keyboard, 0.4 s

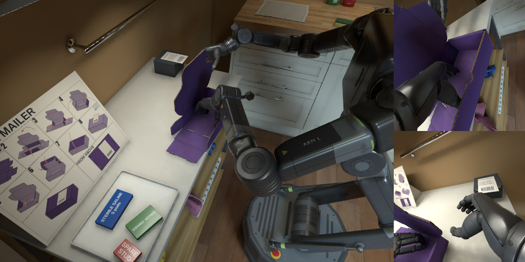R 44 609 1010, -38 56 -74, -89 1 46, 52, tips 15 13 124, 21 80 125, 4 80 125, -13 81 121, -28 83 110. L 68 704 773, -9 100 -1, 35 2 -94, 96, tips 14 9 124, 21 -102 125, 4 -101 125, -13 -103 122, -28 -101 104. Base. Camera 1539, 1 70 71, 100 -2 0

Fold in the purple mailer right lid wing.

R> a4 s4 x1 L> f2 s1 thumb 1 0 0
